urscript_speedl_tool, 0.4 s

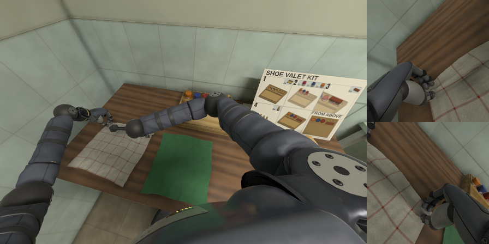R -191 566 365, 0 100 0, 1 0 100, 10, tips 15 32 124, 24 57 125, 6 56 125, -10 40 66, -21 39 60. L -439 566 437, 0 100 1, -28 1 -96, 8, tips 15 -34 125, 24 -57 126, 6 -57 126, -10 -40 66, -21 -39 60. Base. Head -22 52. Camera 581, 0 79 62, 100 0 0

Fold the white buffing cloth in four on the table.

speedl(in_tool([0.000, 0.000, 0.000, 0.00, 0.00, 0.00]), a=5) # right
rq_move(245) # right
set_thumb([0.000, 0.000, 0.000]) # right
set_index([0.000, -0.013, 0.000]) # right
set_middle([0.000, -0.014, 0.000]) # right
set_ring([0.000, 0.000, 0.000]) # right
set_little([0.000, 0.000, 0.000]) # right
speedl(in_tool([0.000, 0.000, 0.000, 0.00, 0.00, 0.00]), a=5) # left
rq_move(255) # left
set_thumb([0.002, 0.001, -0.001]) # left
set_index([0.000, 0.019, -0.003]) # left
set_middle([0.000, 0.017, 0.000]) # left
set_ring([0.000, 0.000, 0.000]) # left
set_little([0.000, 0.000, 0.000]) # left
set_base([0.000, 0.000, 0.000])
set_head([0.00, 0.00])
